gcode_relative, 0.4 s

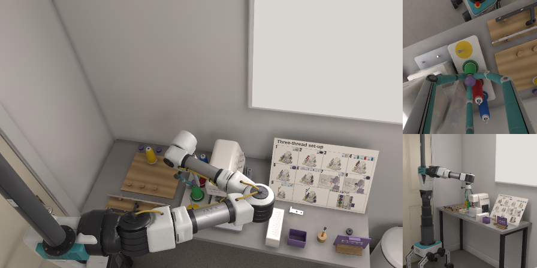R 424 -310 919, 2 -3 -100, 87 50 0, 22, tips 0 -15 199, 14 9 198, -18 10 199. Base. Camera -418 -512 2281, 63 11 -77, 6 -99 -9

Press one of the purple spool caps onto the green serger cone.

G91 G1 X0.0 Y0.0 Z0.0 A0.0 B0.0 C0.0 S28.6
M100 (thumb) 0.0 -4.7 -0.5
M100 (index) 3.2 1.6 -1.3
M100 (middle) -4.3 2.0 -0.4
